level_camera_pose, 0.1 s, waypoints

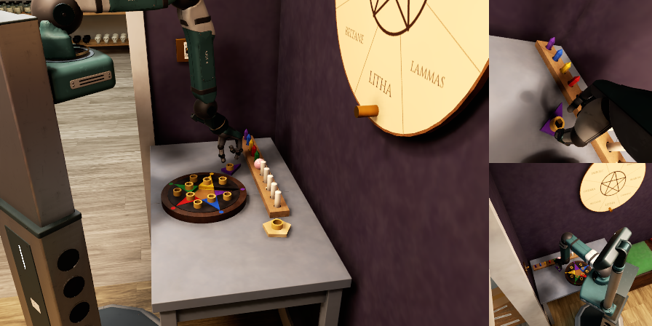R -44 723 1428, -5 100 -3, 82 5 57, 23, tips 15 20 124, 15 74 126, 6 44 74. Base. Camera 782, 0 46 89, 100 -1 0
R489681607495600497582505557023t500500500i500500500m500500500 B500500500

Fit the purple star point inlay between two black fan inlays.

R489684607495600498582505556023
